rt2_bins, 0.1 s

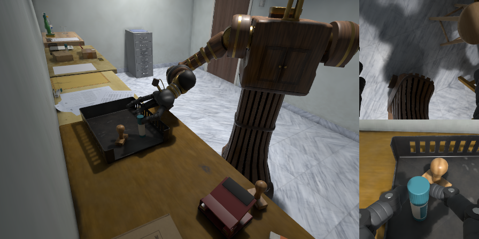R 561 -530 897, 67 -56 -48, -62 -78 5, 20, tips 0 -20 145, 23 78 145, 0 17 146, -23 79 145. L 449 364 1047, 28 -11 -95, 36 -91 21, 126, tips 0 76 145, 23 -74 147, 0 -74 147, -23 -74 147. Camera 1165 -260 1285, -84 -17 -51, -23 97 5

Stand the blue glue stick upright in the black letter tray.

0 128 128 124 128 128 128 245 128 128 128 128 128 128 128 128 128 128 128 128 128 128 128 128 128 128 0 128 128 128 128 128 128 128 128 128 128 128 128
